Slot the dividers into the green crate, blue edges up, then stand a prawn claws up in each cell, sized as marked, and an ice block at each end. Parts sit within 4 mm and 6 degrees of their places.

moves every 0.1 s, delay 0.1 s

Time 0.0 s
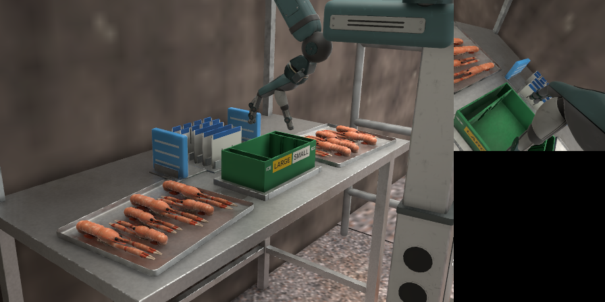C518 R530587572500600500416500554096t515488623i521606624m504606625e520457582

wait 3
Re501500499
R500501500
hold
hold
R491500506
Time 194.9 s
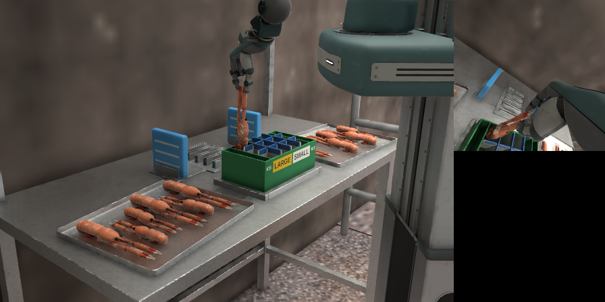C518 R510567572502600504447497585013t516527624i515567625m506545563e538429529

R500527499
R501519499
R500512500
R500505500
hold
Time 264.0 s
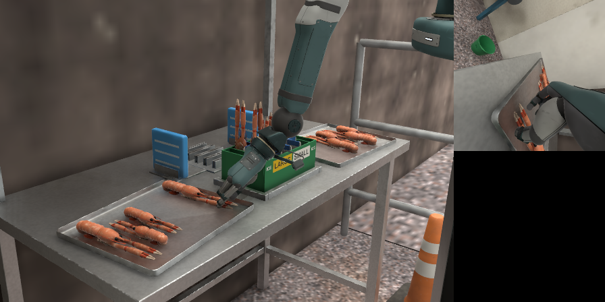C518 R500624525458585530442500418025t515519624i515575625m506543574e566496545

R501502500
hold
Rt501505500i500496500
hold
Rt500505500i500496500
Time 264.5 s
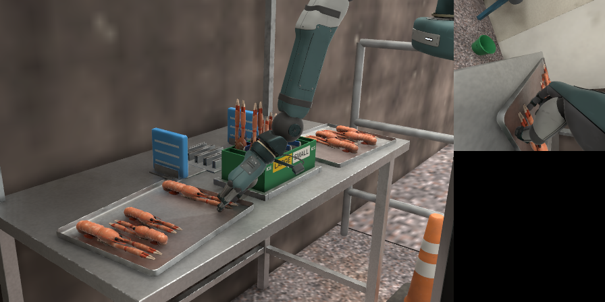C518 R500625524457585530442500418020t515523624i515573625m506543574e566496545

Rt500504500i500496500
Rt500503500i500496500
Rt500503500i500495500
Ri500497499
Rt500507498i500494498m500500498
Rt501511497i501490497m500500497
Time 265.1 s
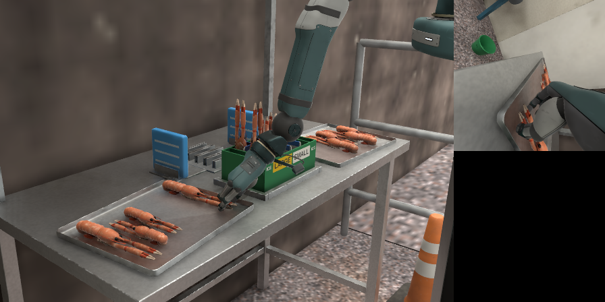C518 R500625524457585530442500418015t515526624i515569625m506544574e566496545

Rm500500497
Rt501511498i502489498m500500497
Rt501510498m500500497
Ri501490498m500500497
Rm500500497
hold
R500499500m500500497
R499496500
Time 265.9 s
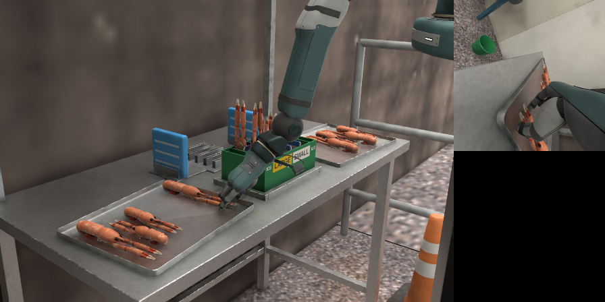C518 R500625524457585530442500418013t516527624i515568625m506544566e566496545

R499492500m500500497
R498484501
R497476502500500501500
R496467503501500501500m500501499
R494460504501499502500
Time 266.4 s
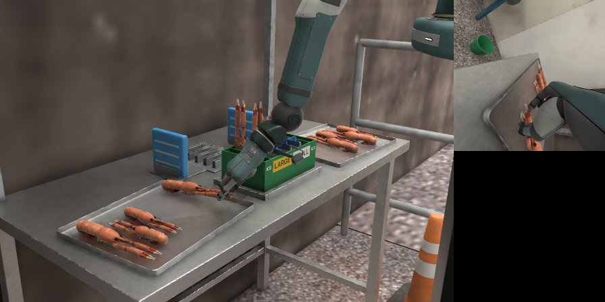C518 R499615525457585530442500418014t516527624i515568625m506544563e566486545

R491456508502499503500
R488455511503498505500
R484457515504498506500
R479460519505498507500
R474464522506499508500
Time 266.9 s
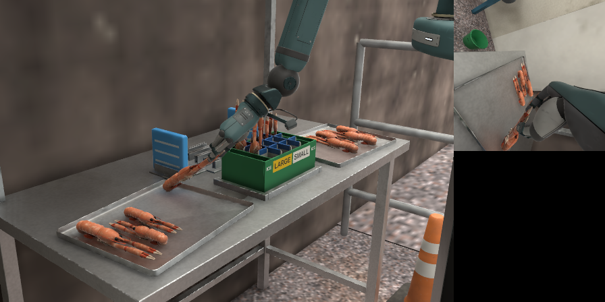C518 R491592531448578534445499417014t516527624i515568625m506545563e568468550

R469467524506499508500
R466468525505501507500
R465467524504502505500
R469464521502503503500
R476459519501503502500t499511497i501489497
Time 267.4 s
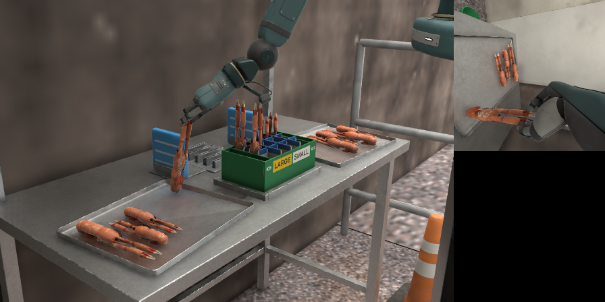C518 R474573543441569541443500418014t516528624i515568625m506545563e568461558

R488454515500503500500
R500452512499503499500
R512451509499502498500
R522452506499502498500
R530455505498502498500
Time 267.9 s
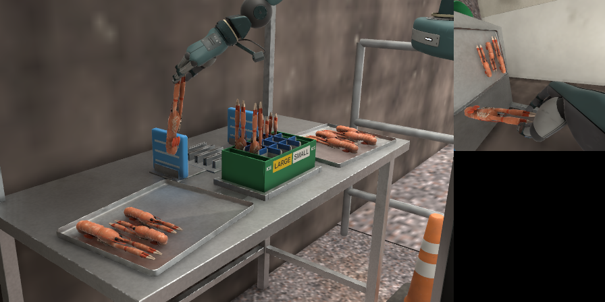C518 R475548549444571542440500420013t515528624i515567625m506545563e578442562

R535458505498502497500
R538461505498502497500
R541464506498502497500
R544467506498502497500
R546470506498501497500
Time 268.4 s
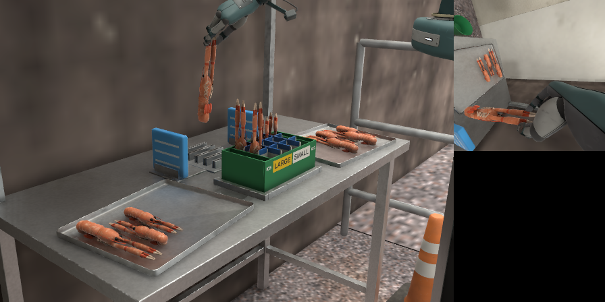C518 R496527551448575541438499422013t515528624i515567625m506545563e600422565

R547474507499501497500
R548478508498502497500
R546482507498502497500
R542486507499501497500
R535490506499501497500
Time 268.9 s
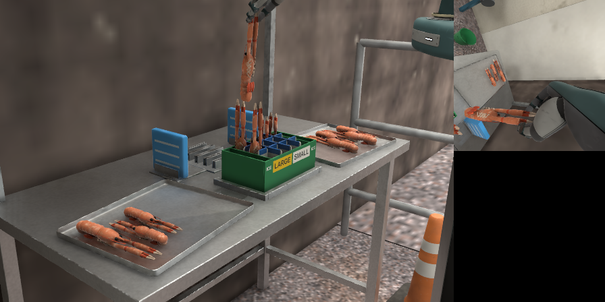C518 R521516555452578540436500423013t514528624i515567625m506545563e624411570

R526494504
R516497503
R509499502500501499500
hold
hold
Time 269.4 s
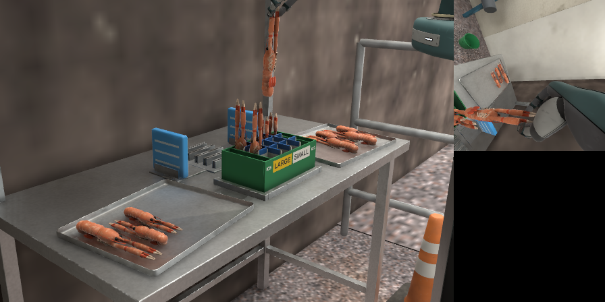C518 R530514556454580539435500424013t514528624i515567625m506545563e632409571

hold
R500500500499501499500
R500501500499502499500
R500504500498503498500
R500510500497503497500
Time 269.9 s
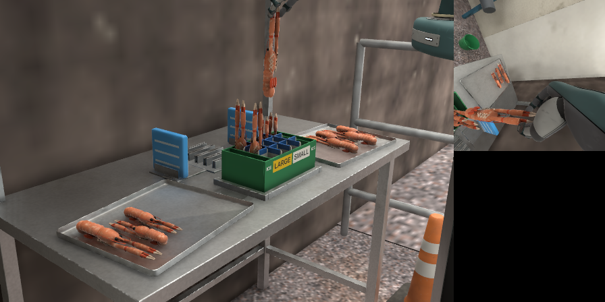C518 R530515556457582538433500425013t514528624i515567625m506545563e632409571

R499519500497504497500
R499527500497503498500
R499535499498502498500
R500540499498502499500
R501541500
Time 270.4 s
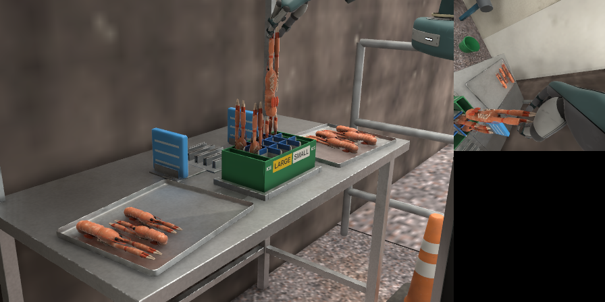C518 R530531556462585536429499429013t514528624i515567625m506545563e618413569

R501538500500500500500
R501531500
R501524500
R501515500
R501508500t502511497i502490498
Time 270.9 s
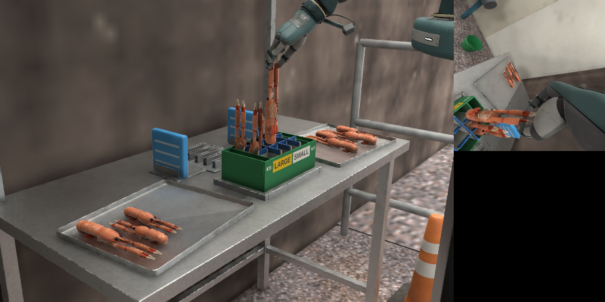C518 R530547556462585537429499429013t514528624i515567625m506545563e603420566

hold
hold
hold
R500500500500499501500
R500500500501499501500
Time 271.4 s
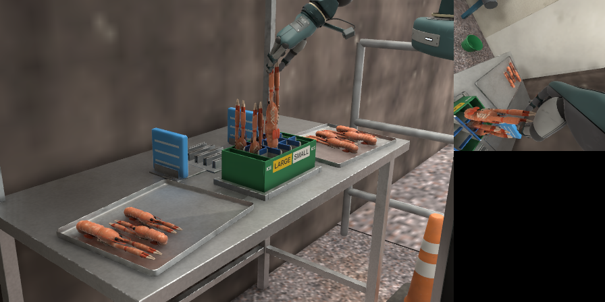C518 R530547556461585537430499429013t515528624i516568625m506545563e602420566

R501500500502498502500
R501500500503497504500
R501500500503496504500
R501500500503496504500
R501500500503497503500
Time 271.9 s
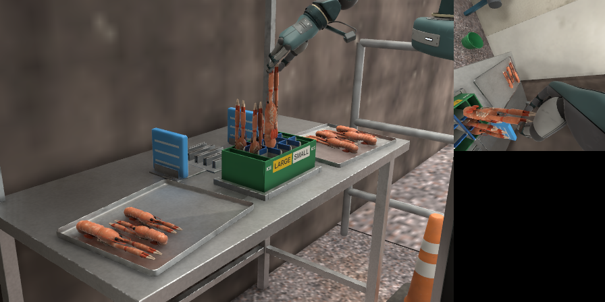C518 R530547556454580538434498425013t516528624i516568625m506545563e601421565

hold
hold
R501502501
R501505500
R501510500
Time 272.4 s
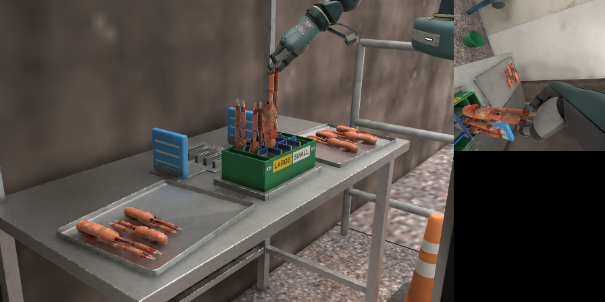C518 R531549556453579539435498424013t516528624i516568625m506545563e600422565

R500516500
R500524500
R500531500
R501537499
R501539499
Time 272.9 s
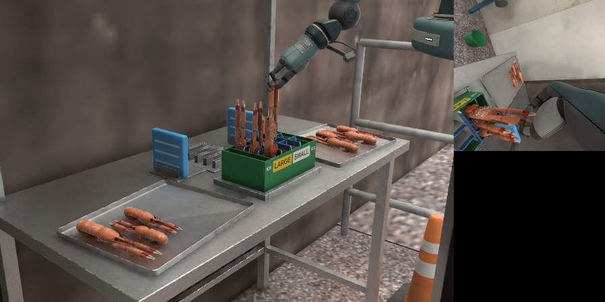C518 R531563556453579539435498424013t516528624i516568625m506545563e587432563

R501534500
R500526500500500501500
R501519500
R500512500
R500506500
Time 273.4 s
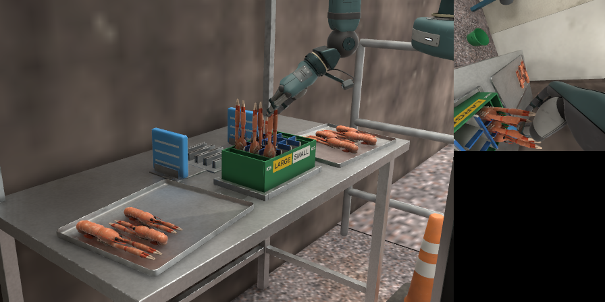C518 R530576556452579538435498424013t516528624i516568625m506545563e577445561

hold
R501501500
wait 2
R500498500
R501495500
R501495500
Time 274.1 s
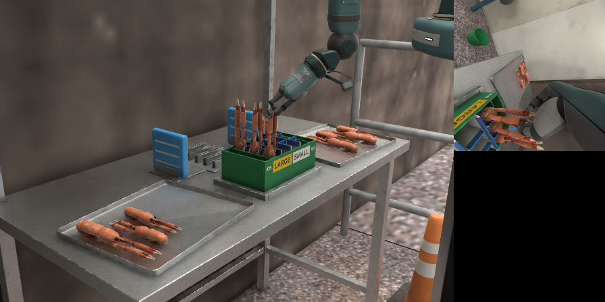C518 R531576556452579538435498424013t515528624i515568625m506545563e578444561

R501496499
R501498499500499500500
R501500498
R501502499
R500503499
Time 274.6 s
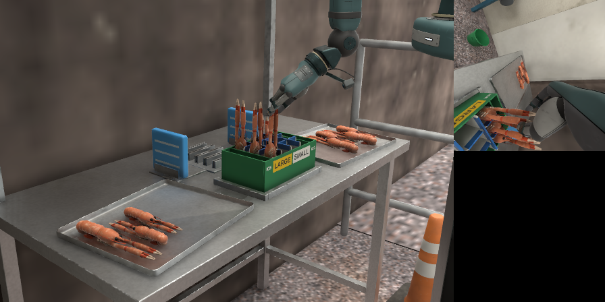C518 R531575555452579538436498423013t516528624i516568625m506545563e578443560

R500503500
R500503500
hold
R501501500
hold
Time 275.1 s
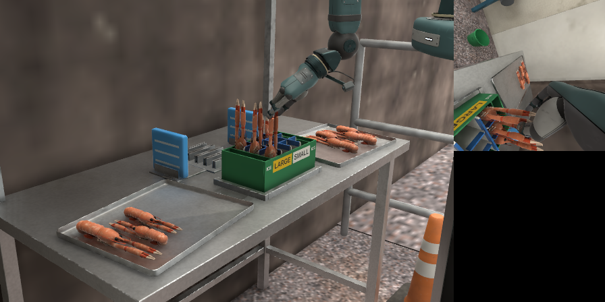C518 R531576555452579538436498423013t515528624i515568625m506545563e577445560

hold
R501501501
R502501501500500501500t500507498i501491498
Rt500502500i500497500
Rt500499500i500501500
Rt500497500i500503500
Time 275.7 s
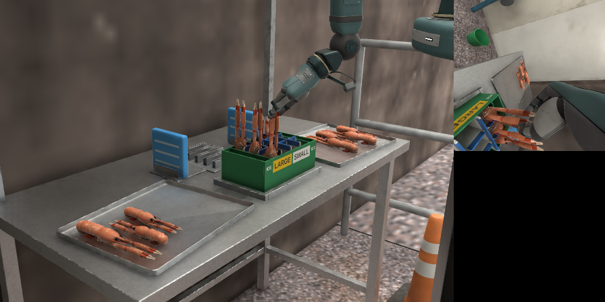C518 R532576555451579538436497423015t515527624i515569626m506545563e577445560

Ri501503500
Rt501498500
Rt501498500i500501500m500500501
Rt500497500m500499505
R500499501m500500506
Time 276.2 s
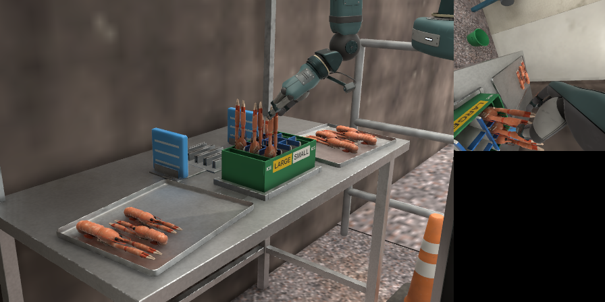C518 R532576555451579538436497423020t515524624i515572625m506544564e577445560

R500493501m500500506
R500486500m500500506
R500480500m500499505
R500477500
R500480500m500500502
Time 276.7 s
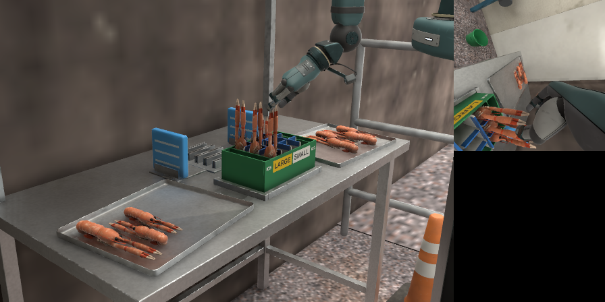C518 R532569555451579538436497423021t515522624i515572625m506543573e582438561

R500485500t500499501
R500491501
hold
hold
hold
hold
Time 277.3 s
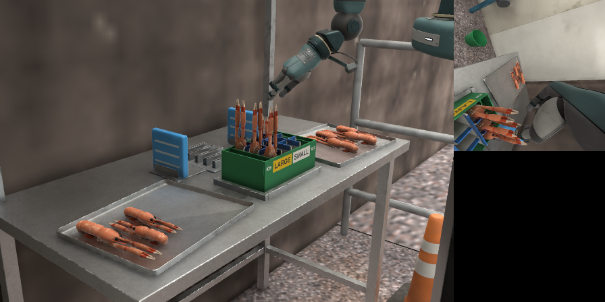C518 R532564555451579538436497423022t515521625i515572625m506543574e586434562

hold
R500500500
B503500503
B510500514
B521501530
R498501499 B533501546
B542502556
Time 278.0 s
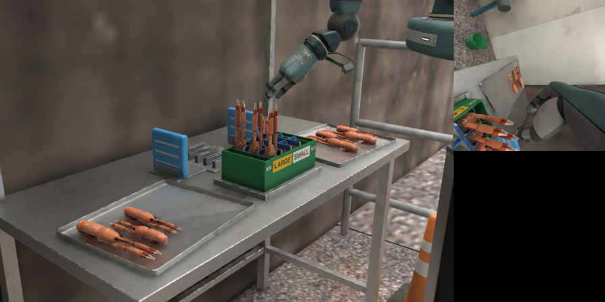C518 R526564545448579534442497419022t515521625i515572625m506543574e578434556

R498501499 B548503565
B551503570
B552503570
B550503568
R500500499 B544503561
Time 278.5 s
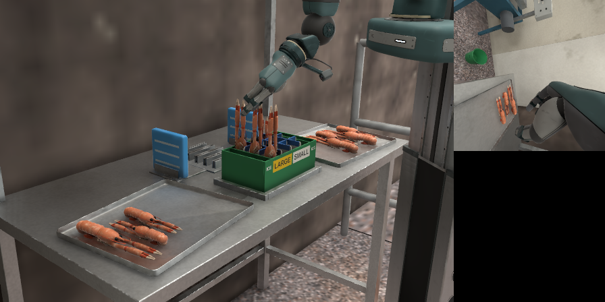C518 R510564510442579520465497406022t515521625i515572625m506543574e559434534

B537502550
B528501537
R501499501 B517501522
R501499502
R501499502
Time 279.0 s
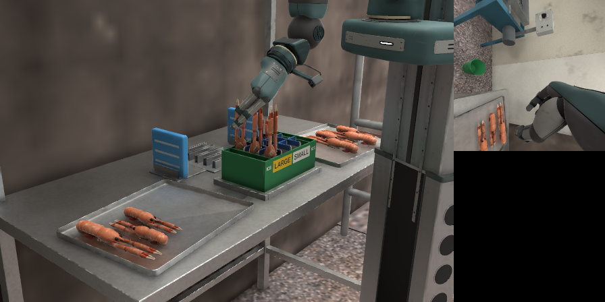C518 R505565492440579513476497403022t515521625i515572625m506543574e551434522

hold
hold
hold
R490508498500502498500
R481517496499504497500
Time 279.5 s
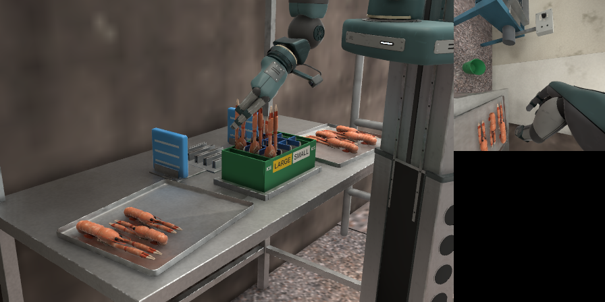C518 R504566492440579513475497403022t515521625i515572625m506543574e550435522

R470527494498507495500
R463534493498508494500
R462538495498509493500
R463539498498510493500
R464540501497510493500
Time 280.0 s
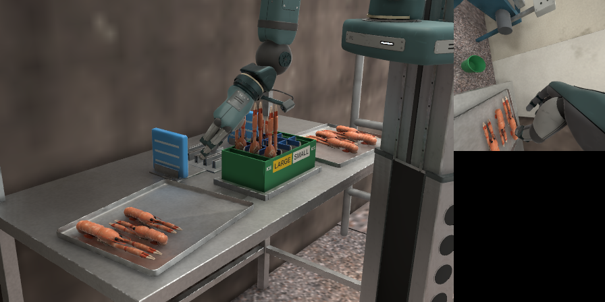C518 R486584490452586519460498408022t515521625i515572625m506543574e537452519

R464542502497510493500
R467542504498510494500
R471540506498509494500
R478532507498508495500
R485522505498506497500
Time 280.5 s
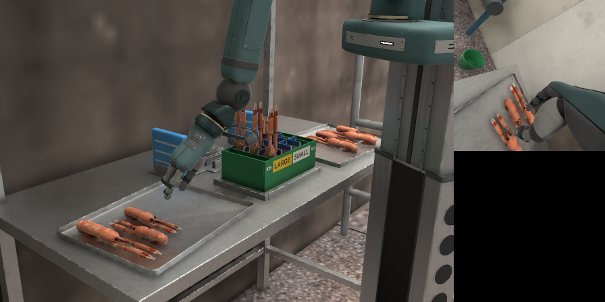C518 R470605492467592522445500417022t515521625i515572625m506543574e527473521

R492511503
hold
R500500500
hold
R500501500
R501509500
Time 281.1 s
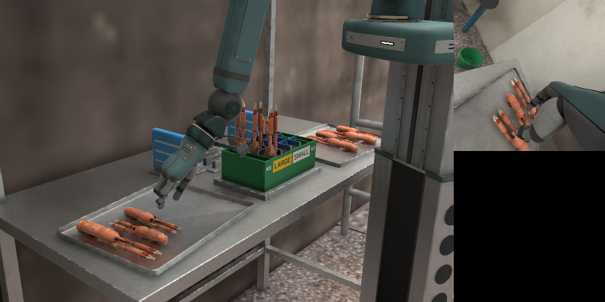C518 R468609493468592522442500418022t515521625i515572625m506543574e526476521

R502519501
R503526502500501499500
R502527502
R502522501
R501517500
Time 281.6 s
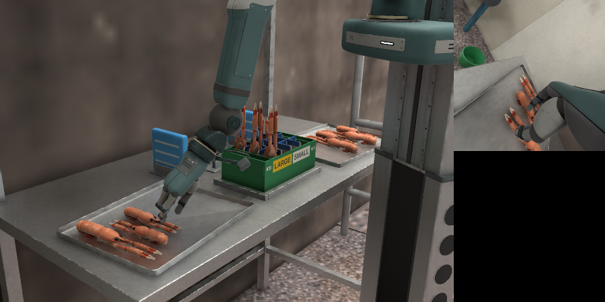C518 R469620494469592523442500419022t515521625i515572625m506543574e525487521

R500514499
R501512500
R500507500
R500502500
Rt501507500i500495500
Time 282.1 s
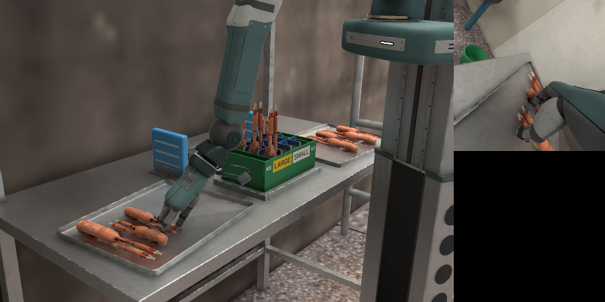C518 R469625494469592522442500419022t515521625i515572625m506543574e524492520

hold
Rt501507500i500495500
Rt501507500i500495500
Rt501507499i500495500
Rt501503499i500497499
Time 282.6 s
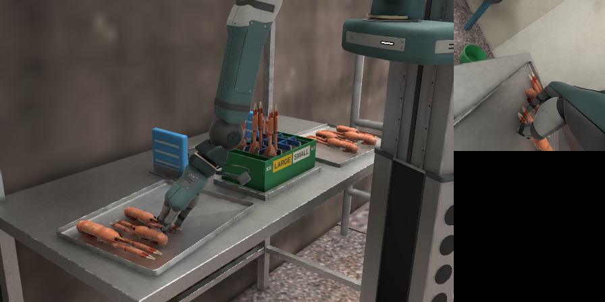C518 R469625494469592522442500419014t514527625i515568626m506543574e524492521

Rt501507498i501494498m500500498
Rt501507498i501493498m500500497
Rt501508498m500500497
Rm500500497
Rm500500497
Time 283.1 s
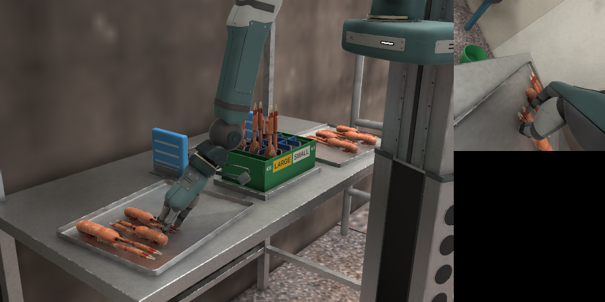C518 R469625494469592522442500419012t514529624i515567625m507544570e524492521

hold
Rm500500497
R500500500
R500497500m500500497
R499493500t501505499i501494499
R498484501t501504499i501496499
R497476502500500501500m500500501
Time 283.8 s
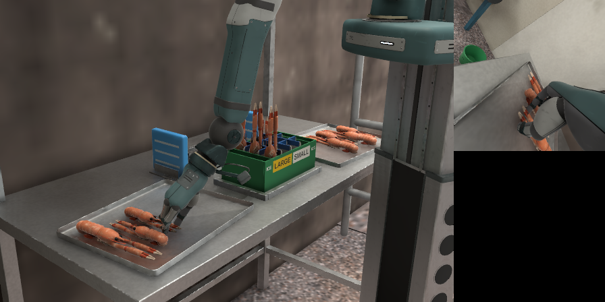C518 R469623494469592522442500419012t515529624i515567625m507544565e524488521

R493467504501499502500m500500502
R490462507502498503500t500504499
R485460512503498505500
R481461517504498506500
R475463520505498506500
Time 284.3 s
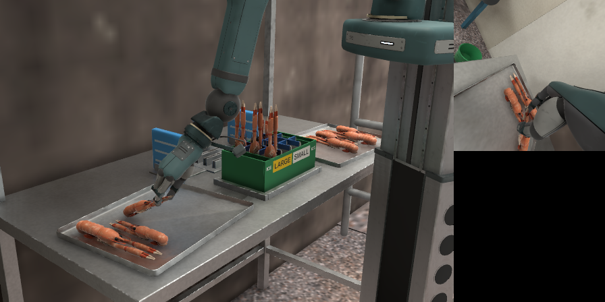C518 R464604498463589525444499417012t515528624i516567625m507544567e525472525

R471464521505499506500
R470463520503501504500
R471460518502502503500
R475455514501502502500
R479451511501502501500
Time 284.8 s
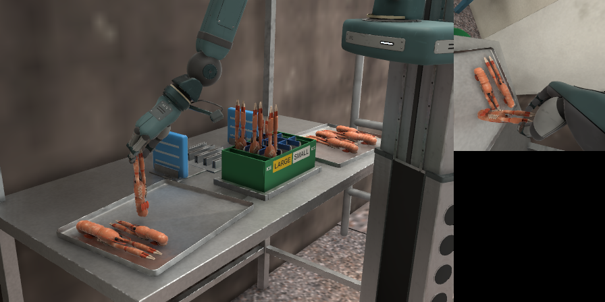C518 R449584507456584530444500417012t515528624i516567625m507544567e527459533

R485448506
R490447503500501500500t500505499i500495499
R494446502i500494499
R497446501t500506499m500500499
R500446501t500507499i501493499
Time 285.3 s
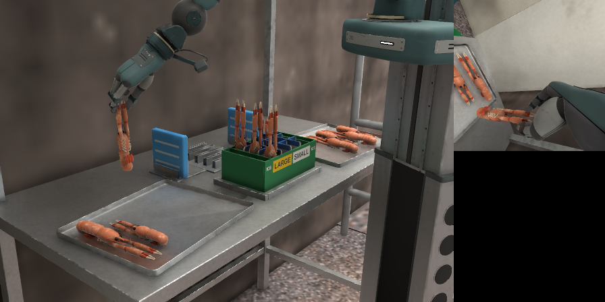C518 R442555510456584531442500418012t515528624i515566625m507544567e536441538

R504447502501500499500m500501498
R510451506503498497500
R516458510506497495500
R525471515510494491500
R532482520514490488500
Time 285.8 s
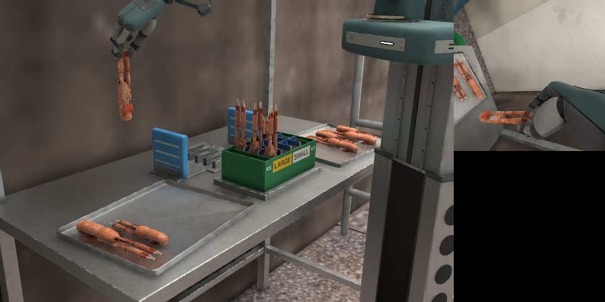C518 R448530513459584535445508417012t515529625i515566625m507545565e550426543

R538491524517487484500
R543497527518484481500
R545500529517483480500
R545501530516482479500
R545502530514482477500
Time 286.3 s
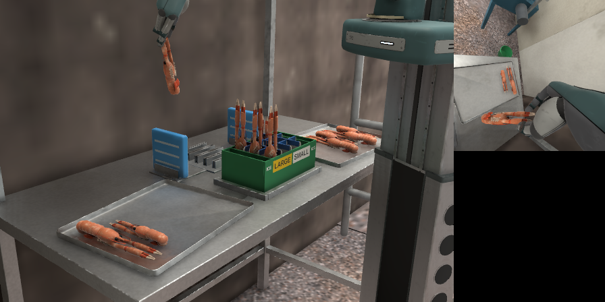C518 R471526526472582551478546414012t515529625i515566625m507545565e559419547

R544502530512483475500
R544502530510485473500
R545502530508487472500
R544502530506489471500
R543501529505492469500
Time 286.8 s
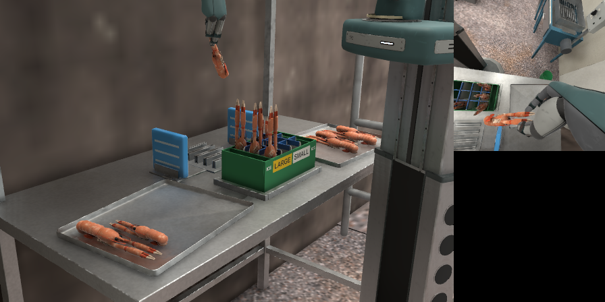C518 R496526543493579560527560425012t515529625i515566625m507545565e559419550

R543501528503494467500
R542502527502496467500
R542502528500498467500
R541503528499500467500
R537507526497501469500
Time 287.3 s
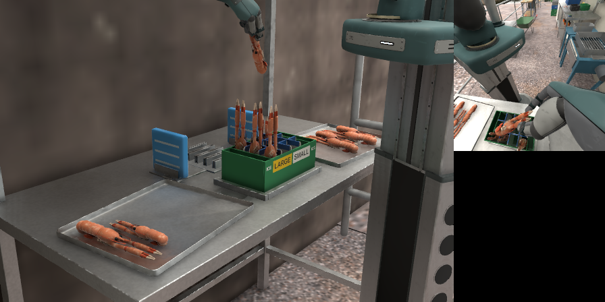C518 R520526559532571563563534430011t514529625i515566625m507545565e549425554

R532513522496502472500
R524523517496502478500
R515532512497502485500t501505499i501494499
R508542507499502491500t501503499i500496499m500500501
R505548503500501495500
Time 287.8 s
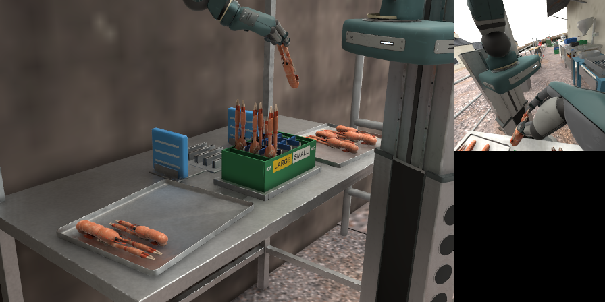C518 R534537568560556557568502426012t514529625i516566626m507545565e533441559

R503548501m500499502
R503544500
R503536500t501505499
R503527500t501506499i501494499
R502517500t501507499m500501500
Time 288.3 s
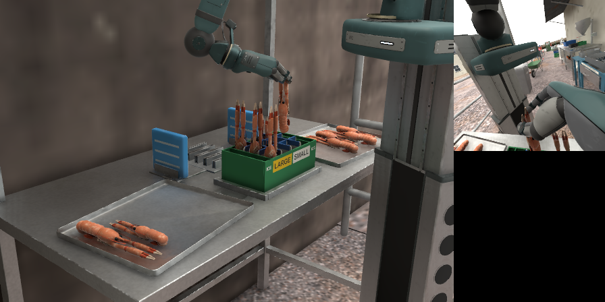C518 R536560569562554557567500426011t515528624i515566625m507543567e523457559

R501509500i501493498m500501499
R501503500t500505499i500495499
Rt500504499
Rm500500501
Ri501495499
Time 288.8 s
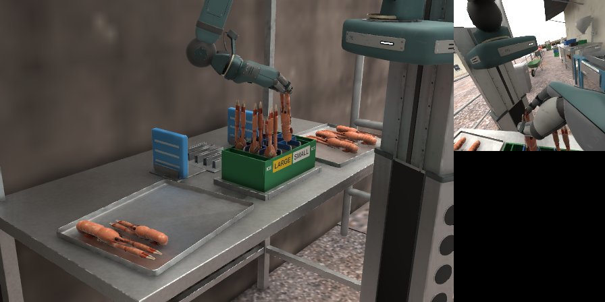C518 R537563569562554557567500426012t514529625i515566626m507544566e522458559

R500499500499500500500
R501499501499500501500
R502499502498500502500
R503499504496500503500
R505498506494499505500
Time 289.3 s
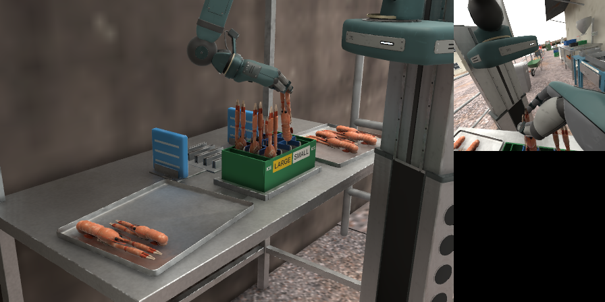C518 R537563569561557556568500426012t514529625i515566626m507544567e523456560

R508497509492499507500
R510495510491499509500
R511495510490498510500
R510496510491498509500
R508497509493499508500
